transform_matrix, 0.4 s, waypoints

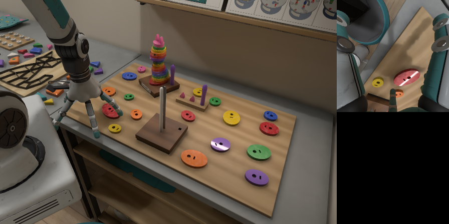R 288 227 39, 3 0 -100, 99 13 3, 158, tips 0 -118 127, 110 -36 131, 57 78 144, -57 78 144, -110 -36 131. Base. Camera 157 -409 570, 44 62 -65, 83 -56 3
matrix: -0.130 0.991 0.027 0.288 0.992 0.130 0.001 0.227 -0.003 0.027 -1.000 0.039; gripper: 0.158; thumb: 0.000 -0.118 0.127; index: 0.110 -0.036 0.131; middle: 0.057 0.078 0.144; ring: -0.057 0.078 0.144; little: -0.110 -0.036 0.131
base: 0.000 0.000 0.000

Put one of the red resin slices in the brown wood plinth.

matrix: -0.129 0.991 0.024 0.289 0.992 0.129 0.007 0.227 0.003 0.024 -1.000 0.025; index: 0.111 -0.036 0.129; little: -0.111 -0.036 0.129
